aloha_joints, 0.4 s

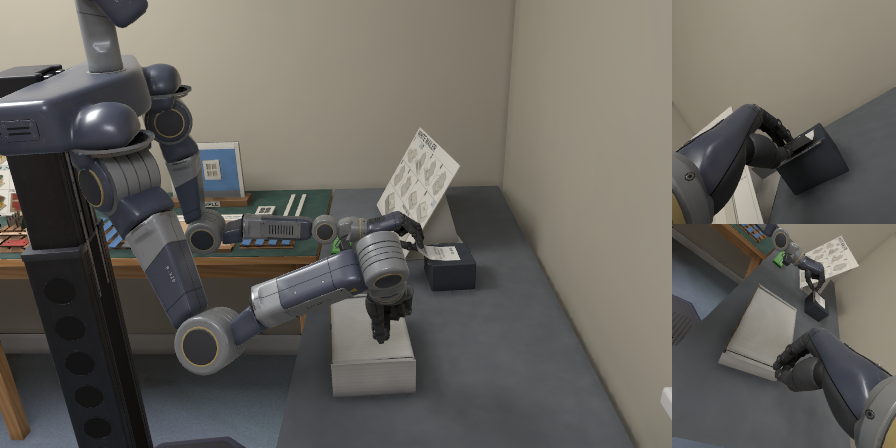R joints 43 42 -31 77 61 -105 -72, 495 -267 152, 0 0 -100, 24 97 0, 0, tips 15 42 124, 24 50 125, 7 50 125, -10 41 60, -22 40 55. L joints 16 13 -21 73 17 2 -12, 656 173 105, 75 -6 -65, -65 5 -76, 0, tips 15 -42 124, 23 -53 125, 6 -53 124, -9 -40 57, -21 -40 52. Torso joints 600. Base. Camera 370 -1127 749, 6 91 -40, 100 -9 -5
[0.276, 0.224, -0.371, 1.269, 0.300, 0.029, -0.216, 0.00, 0.015, -0.042, 0.124, 0.023, -0.053, 0.125, 0.006, -0.053, 0.124, -0.009, -0.040, 0.057, -0.021, -0.040, 0.052, 0.744, 0.737, -0.549, 1.341, 1.065, -1.837, -1.260, 0.00, 0.015, 0.042, 0.124, 0.024, 0.050, 0.125, 0.007, 0.050, 0.125, -0.010, 0.041, 0.060, -0.022, 0.040, 0.055, 0.600, 0.000, 0.000, 0.000]

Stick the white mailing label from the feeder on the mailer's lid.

[-0.029, 0.274, -0.085, 1.636, -0.062, -0.605, 0.084, 0.00, 0.016, -0.050, 0.121, 0.022, -0.047, 0.123, 0.005, -0.049, 0.122, -0.010, -0.041, 0.056, -0.021, -0.041, 0.051, 0.744, 0.738, -0.549, 1.340, 1.066, -1.838, -1.259, 0.00, 0.015, 0.045, 0.123, 0.023, 0.048, 0.124, 0.006, 0.049, 0.124, -0.010, 0.041, 0.060, -0.021, 0.040, 0.055, 0.600, 0.000, 0.000, 0.000]
